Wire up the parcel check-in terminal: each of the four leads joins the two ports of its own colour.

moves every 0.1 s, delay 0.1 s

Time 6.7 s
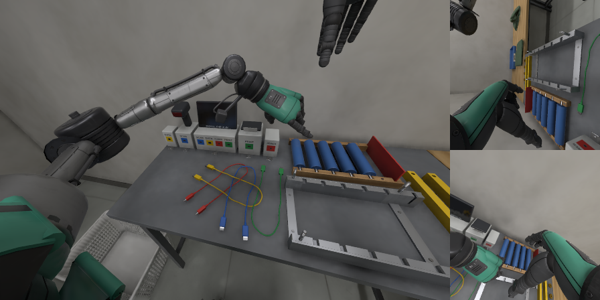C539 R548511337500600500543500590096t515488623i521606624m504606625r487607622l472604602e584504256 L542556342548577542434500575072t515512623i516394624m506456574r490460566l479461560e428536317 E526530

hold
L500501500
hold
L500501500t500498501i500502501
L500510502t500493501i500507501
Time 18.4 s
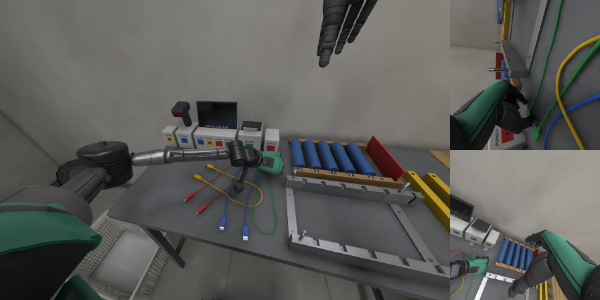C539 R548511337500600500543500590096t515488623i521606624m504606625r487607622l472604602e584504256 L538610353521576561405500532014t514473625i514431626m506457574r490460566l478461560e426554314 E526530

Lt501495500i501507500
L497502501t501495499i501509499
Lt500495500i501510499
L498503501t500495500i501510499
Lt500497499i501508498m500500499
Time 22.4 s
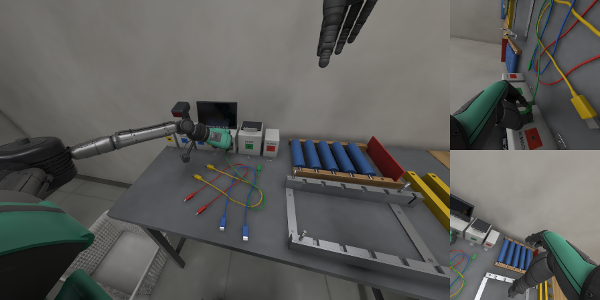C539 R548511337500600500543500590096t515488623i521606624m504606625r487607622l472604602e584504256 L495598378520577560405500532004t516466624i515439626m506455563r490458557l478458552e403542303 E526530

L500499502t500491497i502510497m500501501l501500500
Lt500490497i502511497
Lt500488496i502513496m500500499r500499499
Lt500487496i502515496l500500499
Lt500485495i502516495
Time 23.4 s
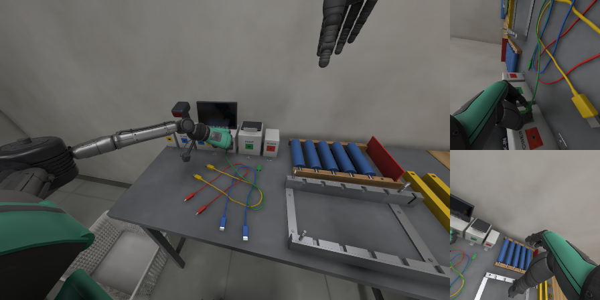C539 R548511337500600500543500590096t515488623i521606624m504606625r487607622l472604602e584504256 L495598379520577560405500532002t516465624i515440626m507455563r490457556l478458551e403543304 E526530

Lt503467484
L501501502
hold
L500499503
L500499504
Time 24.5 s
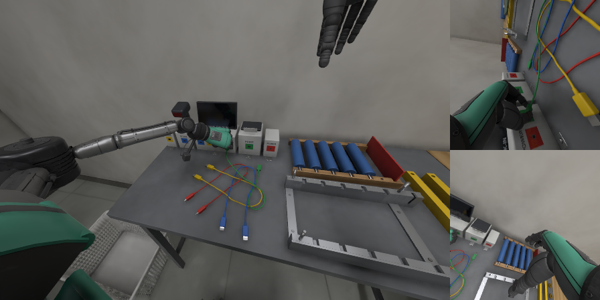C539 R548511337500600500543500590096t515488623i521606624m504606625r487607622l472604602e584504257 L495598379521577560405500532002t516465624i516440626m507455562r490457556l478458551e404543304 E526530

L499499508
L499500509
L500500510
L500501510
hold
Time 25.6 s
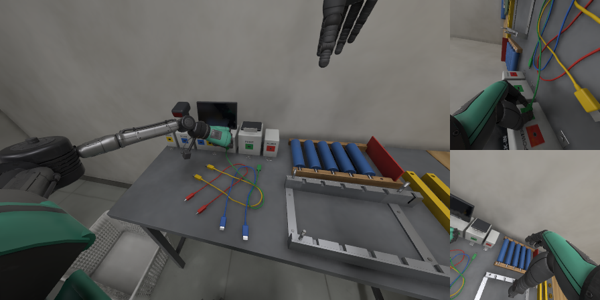C539 R548511337500600500543500590096t515488623i521606624m504606625r487607622l472604602e584504257 L496598382521578559405501533002t517464624i516440626m507455562r490457556l478458551e405543306 E526530

L499500501
L499500499
L499500498
L499500498
L499500498
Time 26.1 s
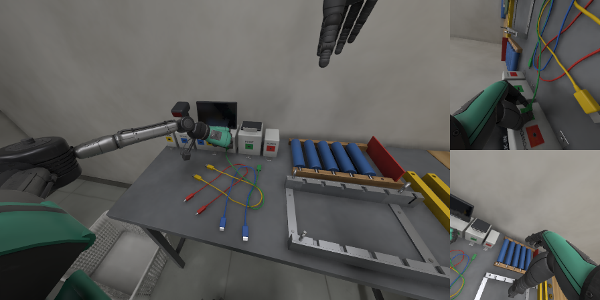C539 R548511337500600500543500590096t515488623i521606624m504606625r487607622l472604602e584504256 L495598380521577560405500532002t517465624i516440626m507455562r490457556l478458551e404543304 E526530

Lt502473488i505529486r499500499
Li505530486
Lt503470486i506533484
Lt504467484i507536481
Lt503474489i505528487
Lt501491497i502510497
L500499499t500501500i500499500
Lt500502500i499499500
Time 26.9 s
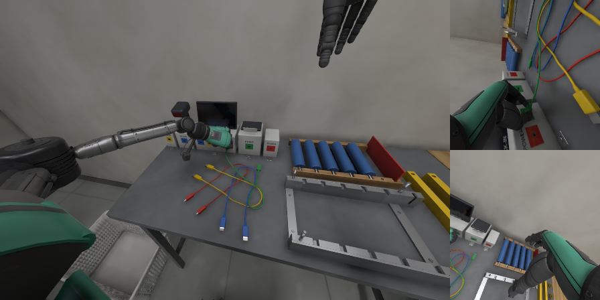C539 R548511337500600500543500590096t515488623i521606624m504606625r487607622l472604602e584504256 L495598380521577560405500532003t516465624i516439626m507455562r489457556l478458551e404543304 E526530

L500497498t500502500i499499500
L500490493t500502500i499499500
L502483486t500505500i500495499m500500502r500501501l500501501
L511479477500499500500t500508500i500493499r500501502
L522480471t500506500i500495499m500500505r500502506l501502505
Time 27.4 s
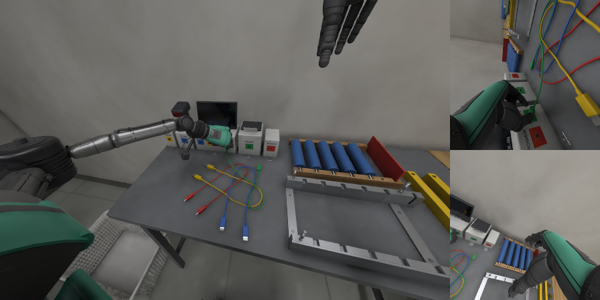C539 R548511337500600500543500590096t515488623i521606624m504606625r487607622l472604602e584504256 L495595377520577560405500532008t516469624i515436626m507455563r489457556l478459551e402542303 E526530

L532487470500499500500m500503506r500501504l501501504
L537497471500499501500m500502508r501502504l501502504e510497509
L540506473500498500500m500501504r501502503l501500504e516499513
L540511476m500500502r500501503e520506514
L537517479500499500500m500499502r500500502e522510514
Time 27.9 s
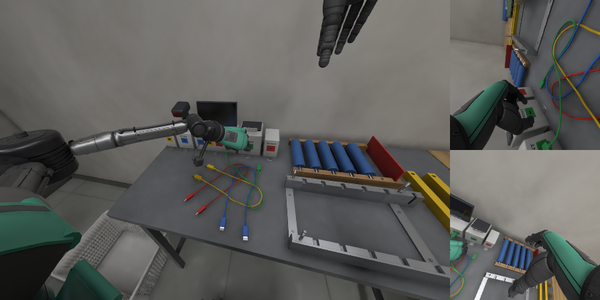C539 R548511337500600500543500590096t515488623i521606624m504606625r487607622l472604602e584504256 L511590363518577561404500529015t515475624i515431625m507458571r490460562l479461557e405539305 E526530

L532521482500499500500r500500502l500500501
L522523488500499500500r500500502l500500501
L513521493500499500500m499499502
L505516497r500499501
L502510499
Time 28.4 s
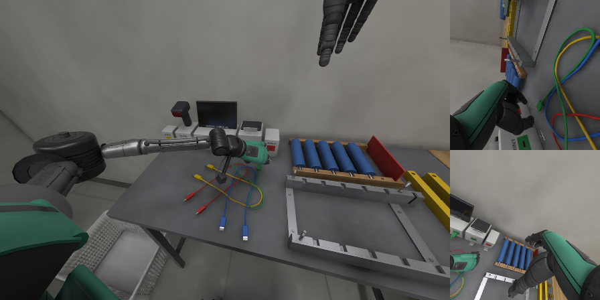C539 R548511337500600500543500590096t515488623i521606624m504606625r487607622l472604602e584504256 L525600355517577561404499527016t515475624i515431625m506457573r490461566l479461559e415545311 E526530

Li500501500
L499501500
hold
hold
L505505500
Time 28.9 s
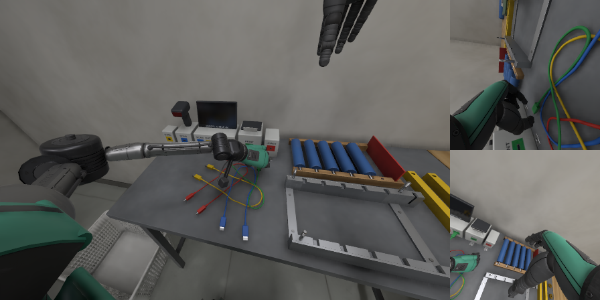C539 R548511337500600500543500590096t515488623i521606624m504606625r487607622l472604602e584504256 L525603355517577562404500527016t515475624i515431625m506456574r490460566l479461560e415546311 E526530

L509510501501500499500
L509513501
L505512501
L502509500
L500507500
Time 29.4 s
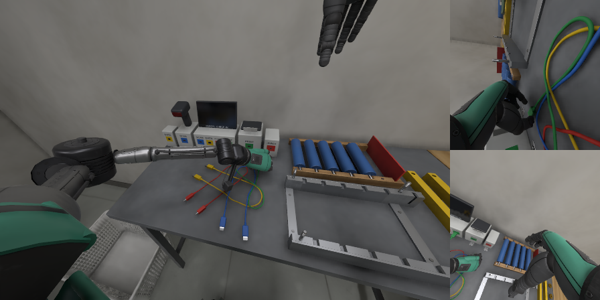C539 R548511337500600500543500590096t515488623i521606624m504606625r487607622l472604602e584504256 L528608356518576562404500527016t515475624i515431625m506456574r490460566l479461560e418549311 E526530

L500504500
hold
hold
hold
L497501500t500496500i500505500
L495502500
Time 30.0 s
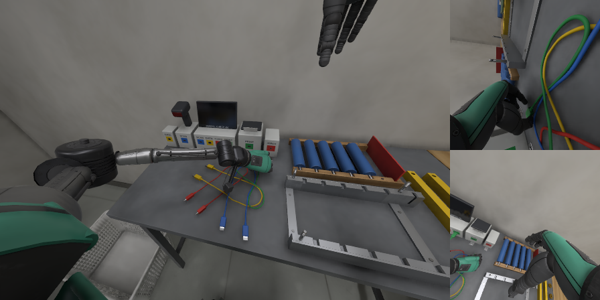C539 R548511337500600500543500590096t515488623i521606624m504606625r487607622l472604602e584504256 L529609356518576562404500527016t515475624i515431625m506456574r490460566l479461560e419550312 E526530

L495502500
L496502501t501496500i501507499
L496502501
Lt501497501i501507500
L498502501t501497500
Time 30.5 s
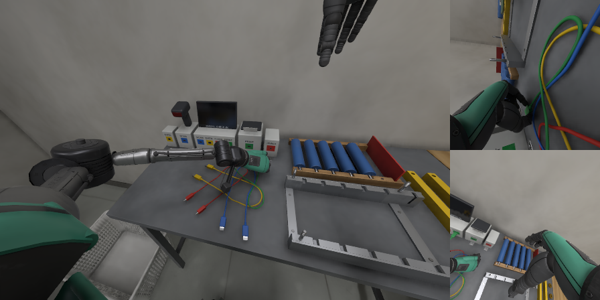C539 R548511337500600500543500590096t515488623i521606624m504606625r487607622l472604602e584504256 L527609356518576562404501527008t514469624i515436625m506456575r490460566l479461560e417550311 E526530

Lt501496500i501506500
L499502502t501494500i501508500
Lt501499500i501505499
Lt501494498i502510497m500500499r500500499l500500499
Lt502487496i503516494m501500497r500500497l500500497
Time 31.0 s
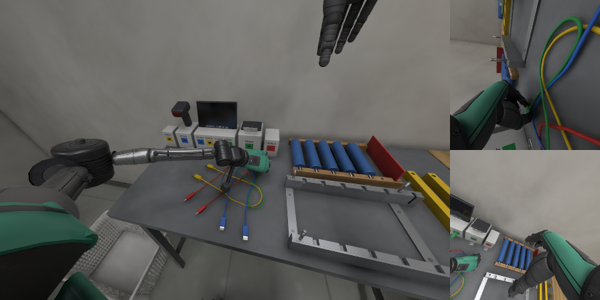C539 R548511337500600500543500590096t515488623i521606624m504606625r487607622l472604602e584504257 L527609356519576562404501528005t515468625i515439627m506456575r490460566l479461560e417550311 E526530

L498501501t502483494i504519492l501500497
L498494501i503518493m500500497r500500497
L497485500i503519493m500500497r500500497l501499498
L492472500500499500500t501486496i501516495m500500497l500500498
L485467500499498500500t501490498i501511497m500500497r500500497l500500498
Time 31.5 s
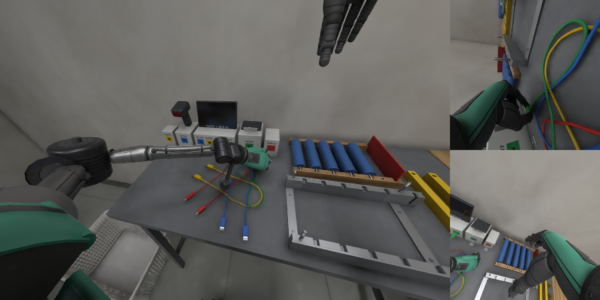C539 R548511337500600500543500590096t515488623i521606624m504606625r487607622l472604602e584504256 L526605356518576562404500527003t515467624i517441626m506456570r491460562l479460556e417548311 E526530

L475476506499498499500t501492498i501509497m500500497r500500497l500500498
L470491513499498499500m500500497l500499498
L478501519499498499500t501490497i501510497m500500497r499499498l500499498
L491504520i501509497m500500497
L500504516500499500500r499498499l500499499e506497504
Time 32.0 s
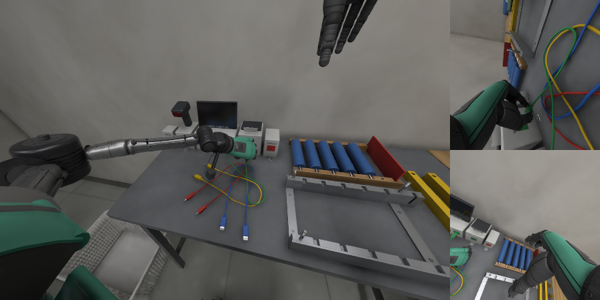C539 R548511337500600500543500590096t515488623i521606624m504606625r487607622l472604602e585504256 L515598362517577562403502524004t515467625i516440626m507456566r490460558l479459553e408543307 E526530

L502502510
L501499505
hold
hold
hold
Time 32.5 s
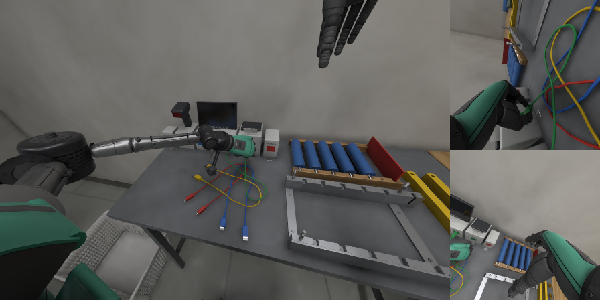C539 R548511337500600500543500590096t515488623i521606624m504606625r487607622l472604602e584504256 L515599366516577562403502523004t515467625i516440626m507456564r490458557l478458552e410543309 E526530

L503499503498500501500
L505497507497500502500
L506496510
L504497510
L503499509
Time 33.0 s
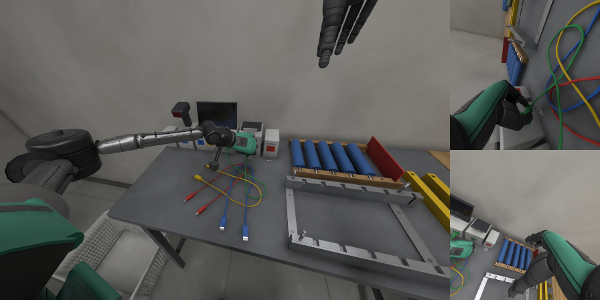C539 R548511337500600500543500590096t515488623i521606624m504606625r487607622l472604602e584504256 L517599369515579560403501523004t515467625i516440626m507456564r490458557l478458552e413543310 E526530

L502499508
L502499506
L501499505
L501499504
L501500503
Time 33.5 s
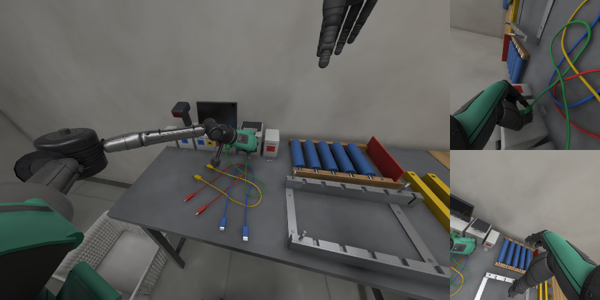C539 R548511337500600500543500590096t515488623i521606624m504606625r487607622l472604602e584504256 L518599372515579560403501523004t515467625i516440626m507456564r490458557l478458552e415543311 E526530

L500500503
Li502510497
Lt501488497i502512497r500499499
L501500501t501487496i502513496m500499499l500500499
Lt501485495i502515495
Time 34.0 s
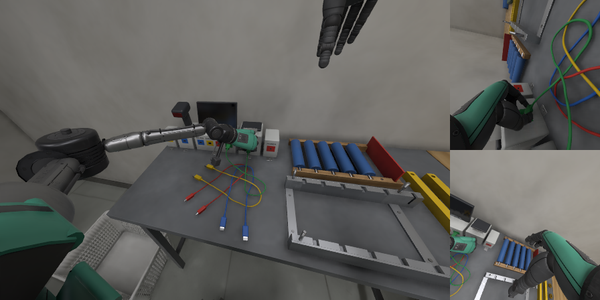C539 R548511337500600500543500590096t515488623i521606624m504606625r487607622l472604602e584504256 L518599373515579560403501523004t516467625i516440626m507456564r490458557l478458552e416543312 E526530

Lt501484495i502517494
Lt501479493i503521492
Lt503469487i505531485
Lt504465483i507535481
L501501501t504465483i506535481
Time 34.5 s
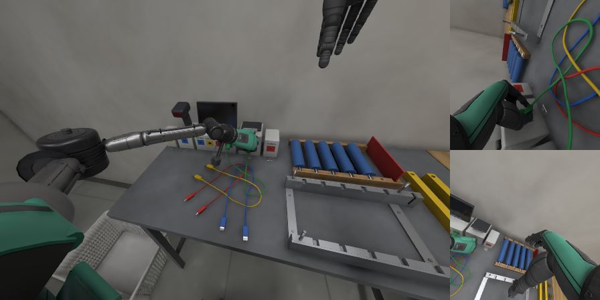C539 R548511337500600500543500590096t515488623i521606624m504606625r487607622l472604602e584504256 L518599373515579560403501523003t516466624i517441626m507455563r490457556l478458551e416543312 E526530

L502501501
hold
hold
L501500502
hold
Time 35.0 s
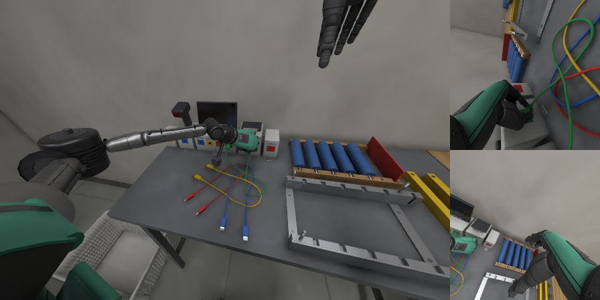C539 R548511337500600500543500590096t515488623i521606624m504606625r487607622l472604602e584504257 L519599373515579560403501523003t517466624i516441626m507455563r490457556l478458551e417543312 E526530

L500499504
L499499505
hold
L499500504500500500500t501466484i507536481r500499499
hold
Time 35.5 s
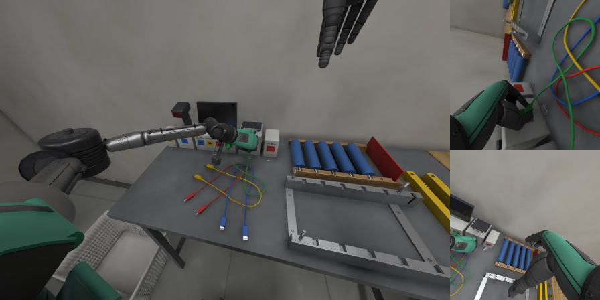C539 R548511337500600500543500590096t515488623i521606624m504606625r487607622l472604602e584504257 L519598374515579560403501523003t517466624i516441626m507455563r490457556l478458551e417543312 E526530

hold
hold
L499500505
L499500506
L499500508
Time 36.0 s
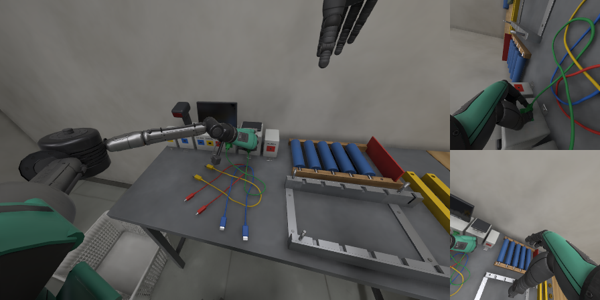C539 R548511337500600500543500590096t515488623i521606624m504606625r487607622l472604602e584504257 L518598374515579559403501523003t517466624i516441626m507455563r490457556l478458551e417543312 E526530

L499501509
L499501509
L498501509
hold
hold
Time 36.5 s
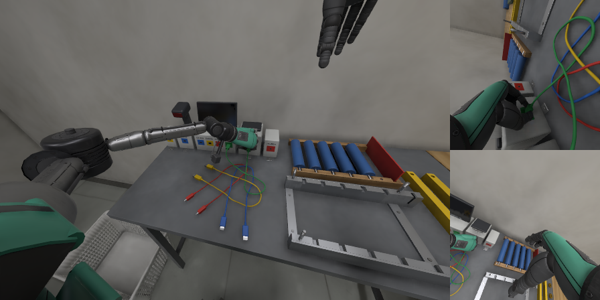C539 R548511337500600500543500590096t515488623i521606624m504606625r487607622l472604602e584504257 L518598376515579559403501524003t517466624i517441626m507455563r490457556l478458551e418544313 E526530

L499500508
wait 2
L499500510
hold
L499500507t502466483i506536480m500500499
L499501502
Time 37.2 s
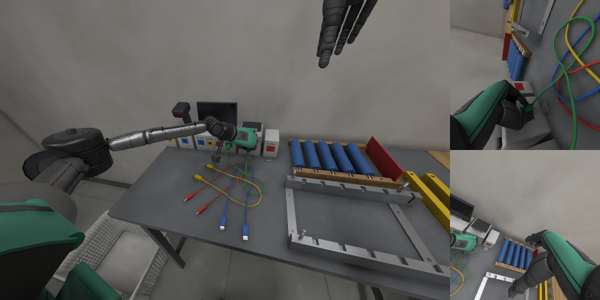C539 R548511337500600500543500590096t515488623i521606624m504606625r487607622l472604602e585504257 L518598376515579559403501524003t517466624i517441626m507455563r490457556l478458551e418544313 E526530

L499501500
L499501499
L499500498
hold
Lt504469486i506534483
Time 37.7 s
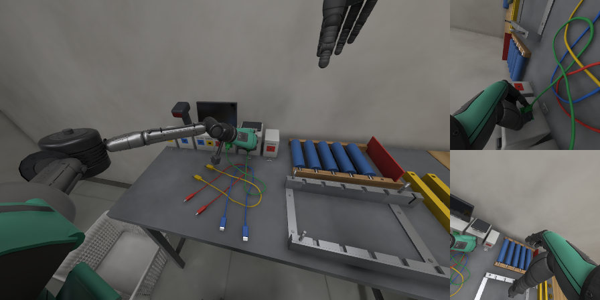C539 R548511337500600500543500590096t515488623i521606624m504606625r487607622l472604602e584504256 L518598375515579560403501523003t515466624i516440626m507455562r490457556l478458551e417544312 E526530

Lt504472488i505531485
Lt503480493i503523491m500500499r500500499l500499499
hold
Lt503477491i501526488m499500500
Lt501485495i493518493m500500501
Lt499497499i495503499l500501501
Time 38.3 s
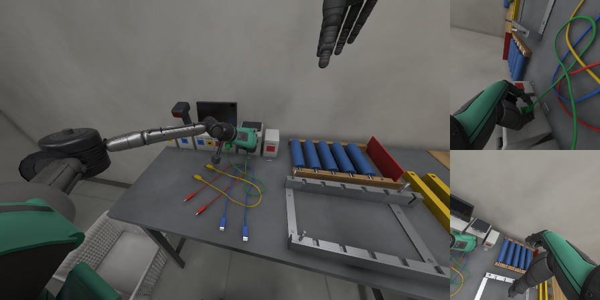C539 R548511337500600500543500590096t515488623i521606624m504606625r487607622l472604602e584504256 L518598375515579560403502523003t517467625i526442627m506455562r490457555l478458550e417544312 E526530

Lt502500500i501498500m501500500
Lt502501500i501498500
L499496498500499500500t502501500i500497500
L497490494500495500500t501502500i500497500
L494485490500490500500t500506499i498493499m499501504r500501502l501501502
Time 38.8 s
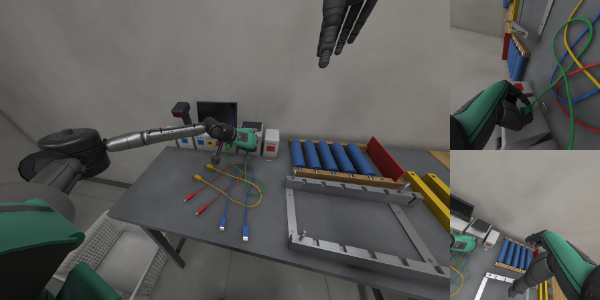C539 R548511337500600500543500590096t515488623i521606624m504606625r487607622l472604602e584504256 L518598374515579560403501523007t516469625i521438627m507455562r490457555l477458551e416543312 E526530

L490484487500485501500t500506500i497494499m499501506r500502506l501501503
L484485486500481501500t499505500i496496499m499500507r500502504l501502506
L475486486501476500500m500500506r500502506
L466491486501472500500i497500500m500500505r500501505l500500503
L458496487501469500500m500501504l501500502e482497488
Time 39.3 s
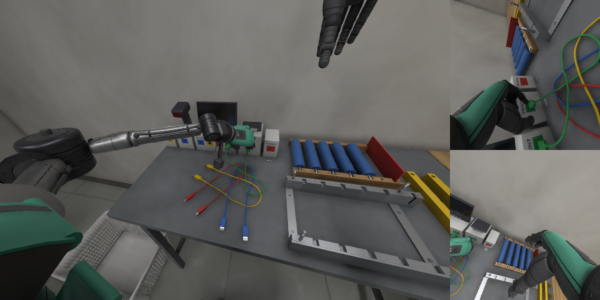C539 R548511337500600500543500590096t515488623i521606624m504606625r487607622l472604602e584504256 L510591368497579562400500495016t515475625i517431626m506456570r490459561l478461556e410541308 E526530

L454502488501467501500m500500502l501500502
L453509490501466501500m500500502r500500502l501501502
L456514492500467501500t500499500
L463517494500470501500l500500501
L473517497500474502500
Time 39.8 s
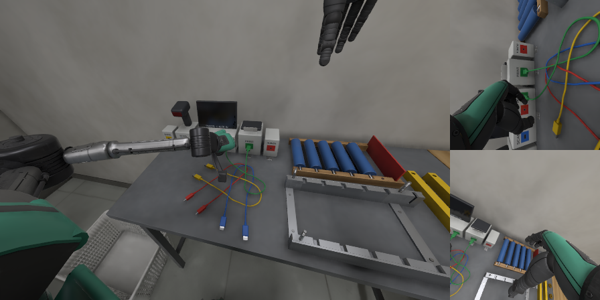C539 R548511337500600500543500590096t515488623i521606624m504606625r487607622l472604602e584504256 L487592362464578552418501442016t515475625i515431626m506456574r490460566l479461559e402541303 E526530

L482516498500479502500
L489515499500483502500
L493514500500486501500
L497513500500491501500
L498511500
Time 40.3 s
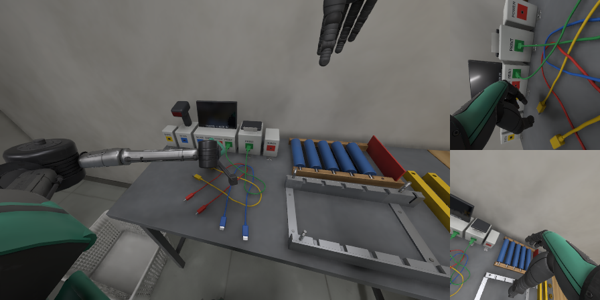C539 R548511337500600500543500590096t515488623i521606624m504606625r487607622l472604602e584504256 L477600361447577536444500417015t515474625i515431626m506456574r490460566l479461560e406545305 E526530

L499507500500499500500
hold
hold
hold
L504506499499500500500
L506512499
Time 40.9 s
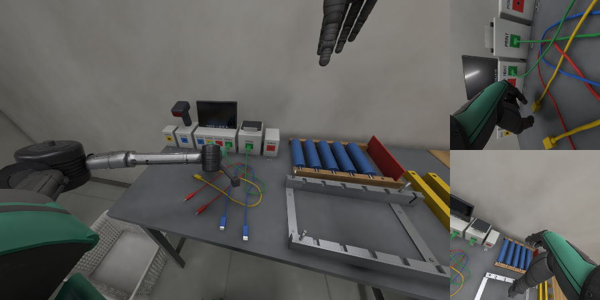C539 R548511337500600500543500590096t515488623i521606624m504606625r487607622l472604602e584504256 L476603361445576534447500415015t515474625i515431626m506456574r490460566l479461560e408546306 E526530

L506514499e508503504
L503512500
L501509500
L500507499
L500503500
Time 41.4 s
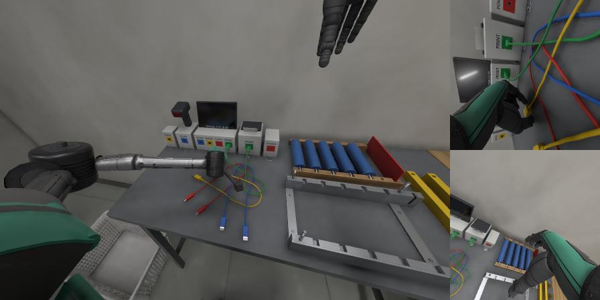C539 R548511337500600500543500590096t515488623i521606624m504606625r487607622l472604602e584504256 L478609361445577533447499415015t515474625i515431626m506456574r490460566l479461560e410549307 E526530

hold
Lt501500500i501501500
hold
Lt501497500i501505500
Lt501494500i501506500
L500502499i501507500
Lt501494500i501508500
